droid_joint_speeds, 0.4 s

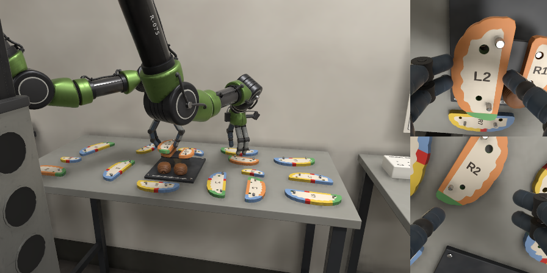R joints 27 14 80 34 -74 118, 561 -405 66, -1 -1 -100, -86 -51 1, 66, tips 0 -43 145, 12 41 147, -12 41 146. L joints -38 21 75 32 -72 124, 482 -166 94, 0 1 -100, -1 -100 -1, 48, tips 0 33 145, 12 -33 146, -12 -33 147. Torso joints 718. Base. Camera -471 -497 452, 93 19 -32, 20 -98 0

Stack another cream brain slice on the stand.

[-0.08, 0.01, -0.09, -0.71, 0.58, 1.35, 0.47, 0.000, 0.000, 0.000, 0.000, 0.000, 0.000, 0.000, 0.000, 0.000, 0.00, 0.00, 0.00, 0.00, 0.00, 0.00, 0.73, 0.000, 0.000, 0.000, 0.000, 0.000, 0.000, 0.000, 0.000, 0.000, 0.000, 0.000, 0.000, 0.000]
